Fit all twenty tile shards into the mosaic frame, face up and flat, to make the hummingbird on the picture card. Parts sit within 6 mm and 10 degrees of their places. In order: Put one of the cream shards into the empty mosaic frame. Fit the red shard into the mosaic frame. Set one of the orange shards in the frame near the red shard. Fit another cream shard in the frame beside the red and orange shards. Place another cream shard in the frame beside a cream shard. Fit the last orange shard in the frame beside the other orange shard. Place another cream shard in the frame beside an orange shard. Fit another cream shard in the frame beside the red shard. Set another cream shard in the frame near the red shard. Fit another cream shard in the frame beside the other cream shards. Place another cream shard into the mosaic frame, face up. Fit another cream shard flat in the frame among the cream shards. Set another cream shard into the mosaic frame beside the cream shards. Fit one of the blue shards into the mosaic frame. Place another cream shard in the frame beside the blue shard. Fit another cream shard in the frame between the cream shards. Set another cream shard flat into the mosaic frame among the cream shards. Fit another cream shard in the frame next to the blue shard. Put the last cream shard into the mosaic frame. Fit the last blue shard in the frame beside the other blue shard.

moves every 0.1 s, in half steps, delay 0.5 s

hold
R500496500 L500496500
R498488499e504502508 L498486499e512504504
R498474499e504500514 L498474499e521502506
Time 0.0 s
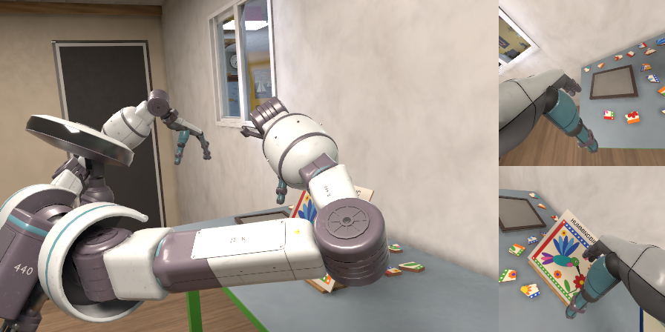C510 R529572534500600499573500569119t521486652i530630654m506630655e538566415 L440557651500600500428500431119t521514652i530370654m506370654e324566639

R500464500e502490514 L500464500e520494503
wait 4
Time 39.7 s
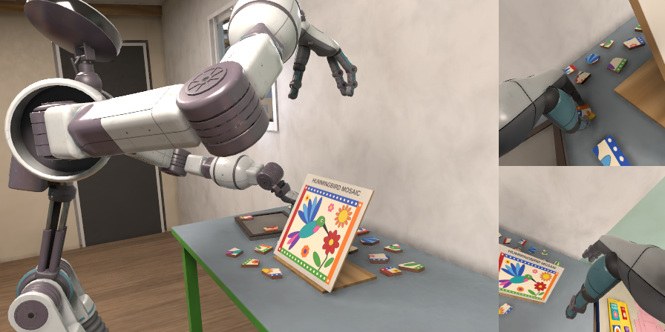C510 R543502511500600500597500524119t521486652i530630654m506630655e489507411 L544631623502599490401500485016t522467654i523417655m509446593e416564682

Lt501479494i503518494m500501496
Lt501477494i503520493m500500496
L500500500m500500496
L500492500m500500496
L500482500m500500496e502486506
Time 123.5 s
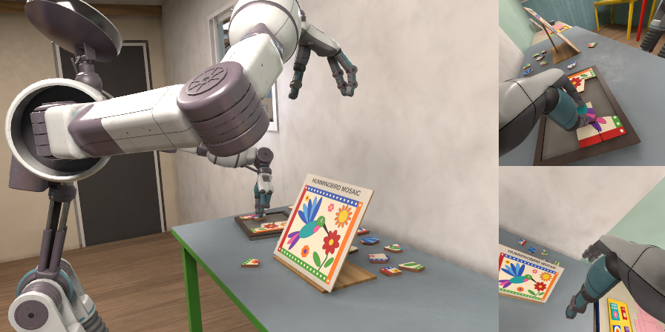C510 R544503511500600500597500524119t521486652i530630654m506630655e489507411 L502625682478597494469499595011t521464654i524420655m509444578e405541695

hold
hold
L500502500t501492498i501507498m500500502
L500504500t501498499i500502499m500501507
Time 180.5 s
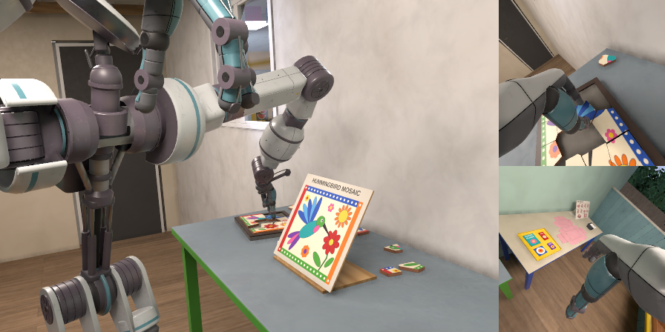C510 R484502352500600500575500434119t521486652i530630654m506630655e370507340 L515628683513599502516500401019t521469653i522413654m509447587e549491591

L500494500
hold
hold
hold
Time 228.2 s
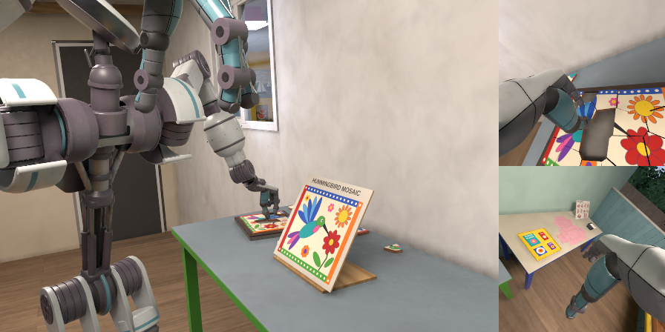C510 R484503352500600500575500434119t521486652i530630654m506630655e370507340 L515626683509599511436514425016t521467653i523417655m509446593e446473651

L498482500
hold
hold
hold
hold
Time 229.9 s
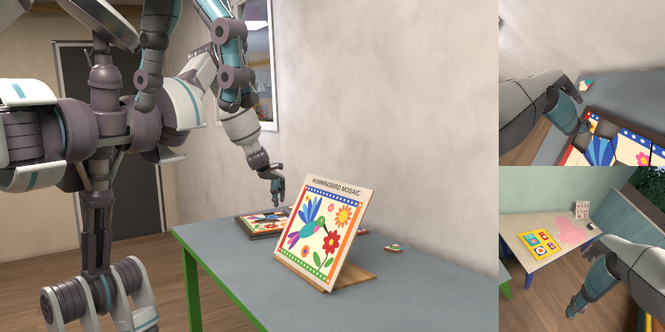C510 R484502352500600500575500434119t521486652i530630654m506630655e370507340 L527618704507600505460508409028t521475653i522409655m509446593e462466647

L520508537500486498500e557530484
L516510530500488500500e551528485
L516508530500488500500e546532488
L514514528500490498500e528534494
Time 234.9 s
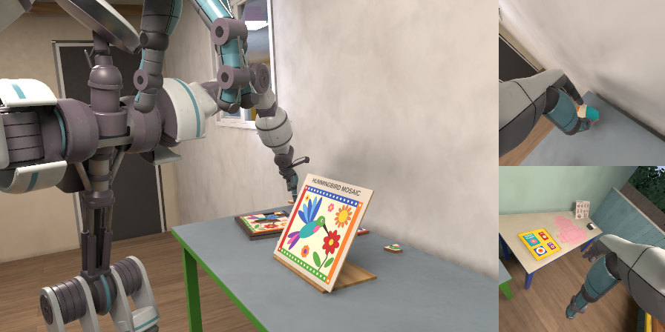C510 R484503352500600500575500434119t521486652i530630654m506630655e370507340 L546623735511599499497500400021t521471653i523414655m509446580e501486640

L474468459500478500500e503446480
L457464435500464500500e498428475
L442472411500452500500e494426474
L433484397498444500500
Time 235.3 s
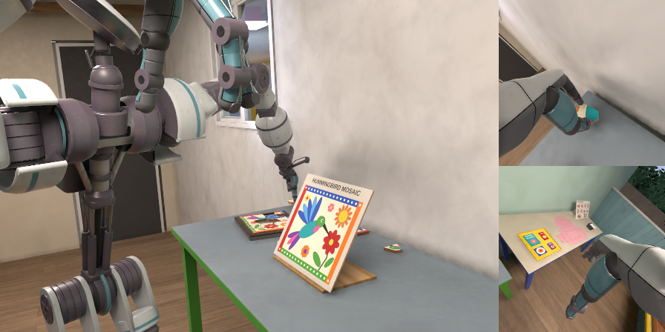C510 R484502352500600500575500434119t521486652i530630654m506630655e370507340 L546623734511599499498500400022t521471653i523414655m509444578e501485640

L429494389498438500500
L428500391498438500500
L428502391498438502500
L428504391498436502500
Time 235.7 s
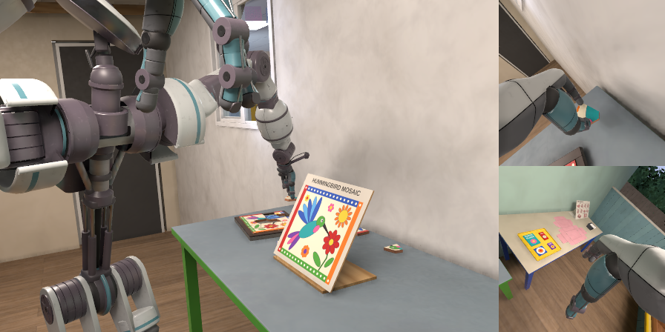C510 R484502352499600500575500434119t521486652i530630654m506630655e370507340 L537616722512599503523500403022t521471653i523414655m509444578e502471634

L430504392498438502500e487480495
L433504397498442502500e486486499
L450506423498456502500e497492497
L470510452498472502500e519500490
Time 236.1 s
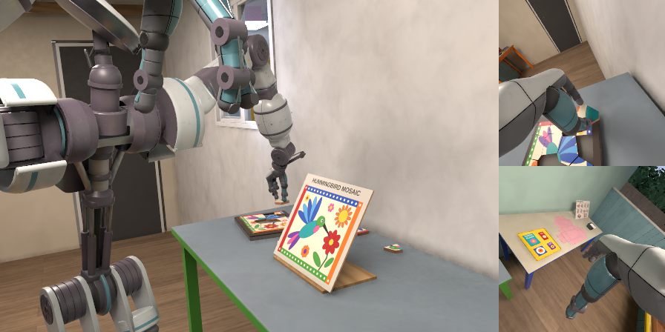C510 R484503352499600500575500434119t521486652i530630654m506630655e370507340 L522615700512599509563499422022t521471653i523414655m509444578e501461629

L480512469497482503500e548504470
L483512474498484502500e560506460
L483512474500484502500e553508465
L485514476500486502500e543514475
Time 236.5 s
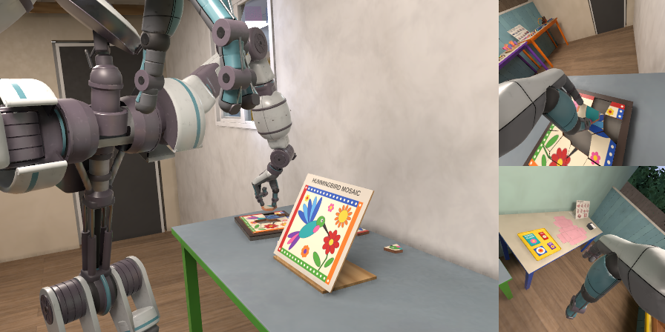C510 R484503352499600500575500434119t521486652i530630654m506630655e370507340 L510615681509599513587499451022t521471653i523414655m509444578e500457628

L486522482500488502500e539522480
L492522490e529520488
L498516498498498500500e515514495
Le506506499
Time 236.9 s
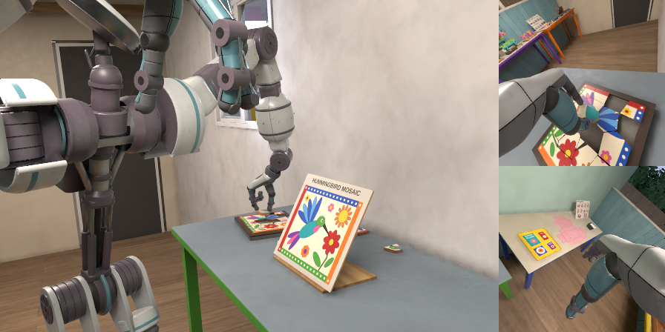C510 R484502352499600500575500434119t521486652i530630654m506630655e370507340 L505618673506599514594499465022t521471653i523414655m509444578e511458620

hold
hold
hold
hold
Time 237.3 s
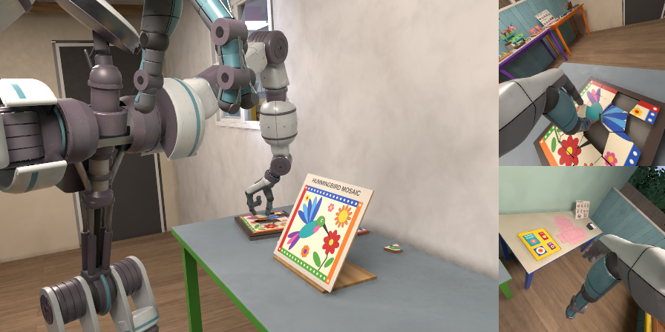C510 R484502352500600500575500434119t521486652i530630654m506630655e370507340 L503622671505599514596499470022t521471653i523414655m509444578e517462618

hold
L500504498504500499500e528508478
L500510498506502499500e553518459
L499512496e542520469
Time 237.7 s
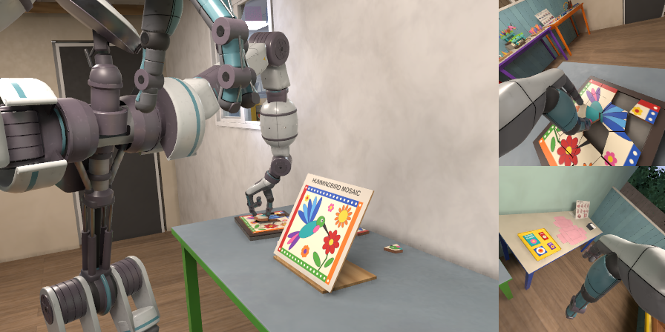C510 R484503352500600500575500434119t521486652i530630654m506630655e370507340 L503623671505599514596499470022t521471653i523414655m509444578e517462617

L501510496e519514488
L500508500e512510494
L500506502e512508492
L500504502e512508491
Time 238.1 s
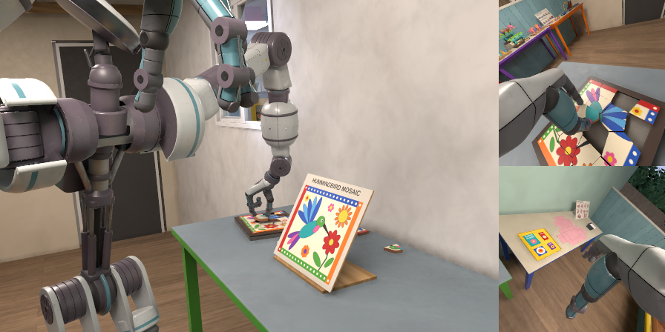C510 R483502352500600500575500434119t521486652i530630654m506630655e370507340 L503624671506599516595499470022t521471653i523414655m509444578e523464613

L500504498e512508491
L500502498
hold
hold
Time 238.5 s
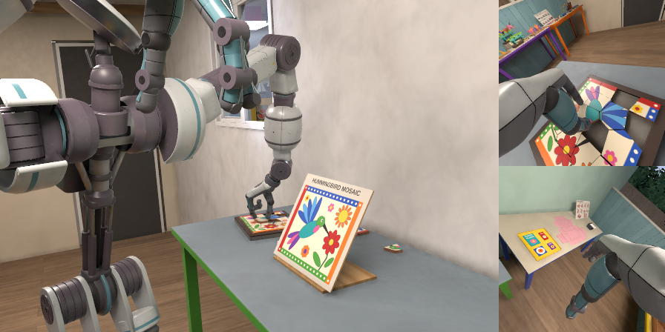C510 R484502352500600500575500434119t521486652i530630654m506630655e370507340 L503625671506598516595500470022t522471653i523414655m509444578e527467611

hold
L500502500
L500504500t501486497i502512497m500501504e510506492
Lt500497499i500502499m500501507e515508487
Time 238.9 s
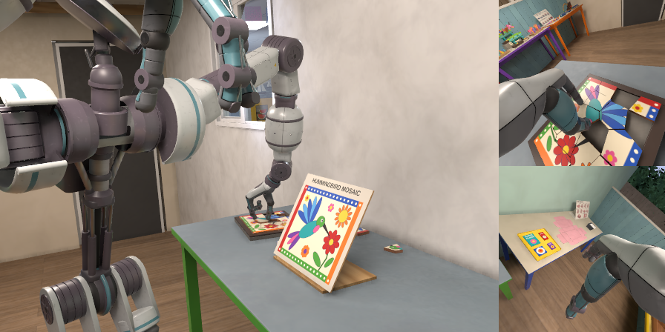C510 R484503352500600500575500434119t521486652i530630654m506630655e370507340 L503626670506598516595500470022t522471653i523414655m509444578e528468610

L502498500t500504500i499495500m500502510
L502494500t500506500i499494500m500500508e509498488
L500490500i499494500m500500507e509496486
L498484500t500503500m500500503e508492483
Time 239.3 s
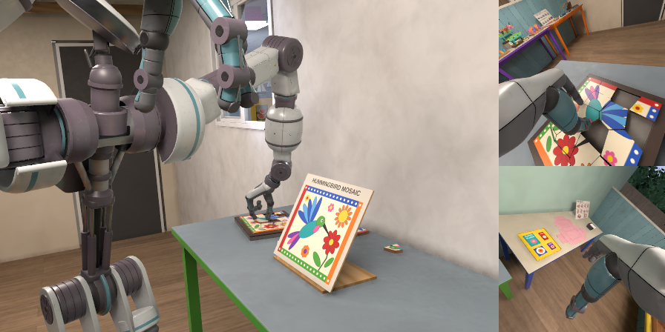C510 R484502352500600500575500434119t521486652i530630654m506630655e370507340 L503627671506598516595500470022t522471653i523414655m509444579e529468609

L500480498m500500502e503486486
Li500501500m500500502e502492490
L500494500i500501500
hold
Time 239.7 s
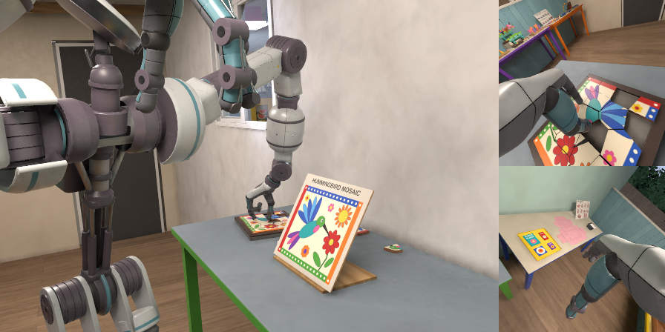C510 R484503352499600500575500434119t521486652i530630654m506630655e370507340 L503626671506598516595500470029t521476653i522408654m509445590e531469607

hold
hold
hold
L509492498500502500500t500498500i500501500
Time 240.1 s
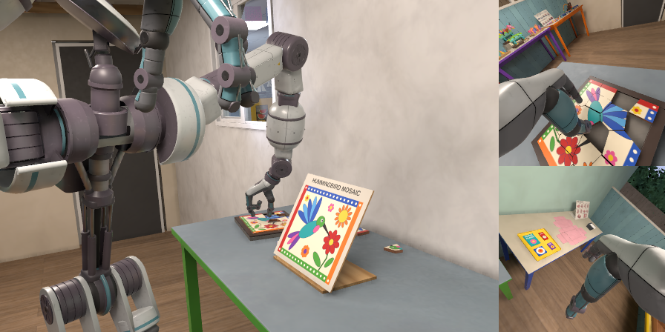C510 R484503352500600500575500434119t521486652i530630654m506630655e370507340 L503623670506598516595500470030t521477653i522407654m509446593e532467605

L520482492502506500500t500495500i500504500
L547474484504514499500
L573472478505522497500t500496500i501504500e531480437
L584480474505524497500t500496500i501504500e544494424
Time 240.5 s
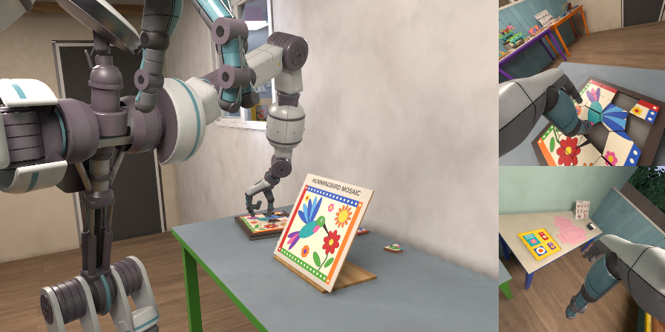C510 R484502352500600500575500434119t521486652i530630654m506630655e370507340 L503623671506598516595500470030t521477653i522408654m509446593e532467605

L584492472504524499500
L586498473504526499500t500501500i500499500
L597500471505530497500t500496499i500504499m500500499
L610500468505532495500t500499500i500501500m499500500
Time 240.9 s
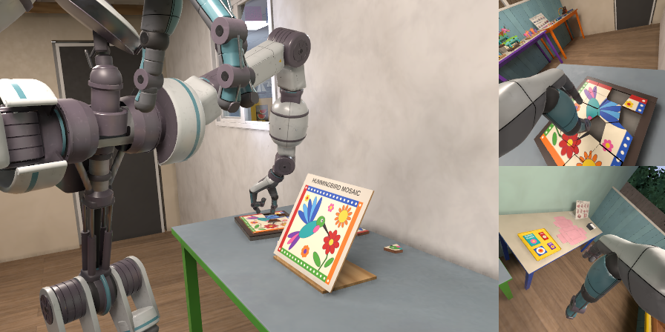C510 R483502352500600500575500434119t521486652i530630654m506630655e370507340 L513618668508598518592499460023t522472653i522411654m509446593e535463596

L617500463506534493500
L620502462506536493500t500493499i500506499m500500498
L619502464506536493500t499500500i499500500m501500500e541532403
L619500466506534493500t500498500i500501500e545546385
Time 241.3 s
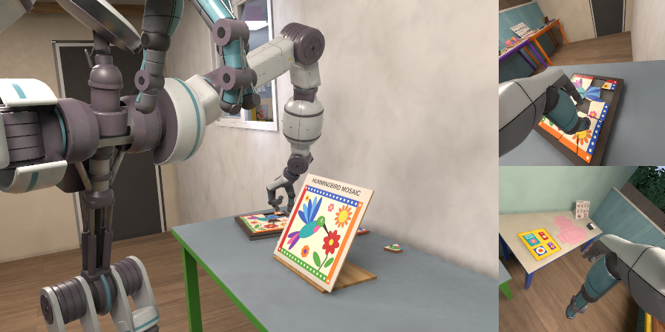C510 R484503352499600500575500434119t521486652i530630654m506630655e370507340 L532617662513597519582500443020t522470653i523414654m509446593e544464582

L617500463506534493500t501493499i501506499m500500498e540556380
L616500459504532493500t500500501i500499500m499500500e529548402
L609502447501524494500t500496499i500504499m499500499
L594508439503516497500t499506501i499496501m500500502
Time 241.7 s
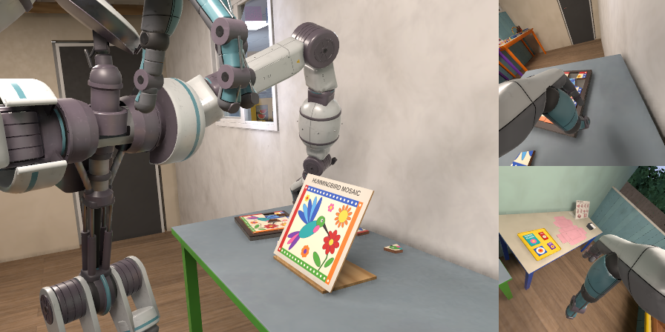C510 R484503352499600500575500434119t521486652i530630654m506630655e370507340 L555617655521596519567500426013t522466653i523418654m508446592e550467569

L575516439
L558524445500504498500
L538528461
L521528478
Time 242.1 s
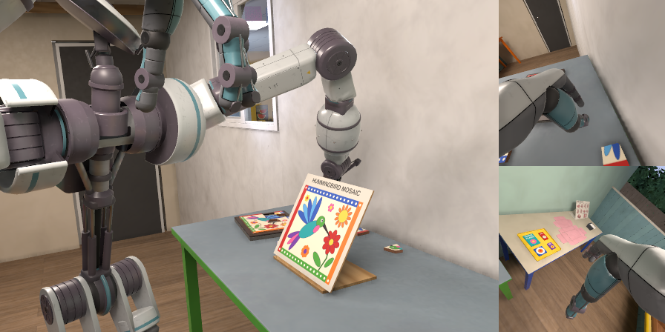C510 R484503352499600500575500434119t521486652i530630654m506630655e370507340 L583617644529594515547500412011t522463653i523419654m508446592e557477545

L506524493
L502516498
L500508500
hold
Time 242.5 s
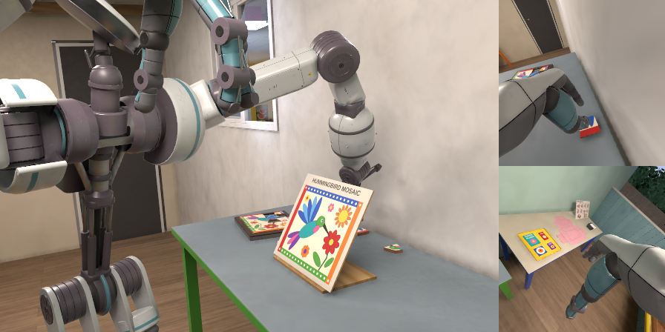C510 R484503352500600500575500434119t521486652i530630654m506630655e370507340 L596622633531594515543501410016t521468653i523417654m509446593e559480540

hold
hold
hold
L498510500
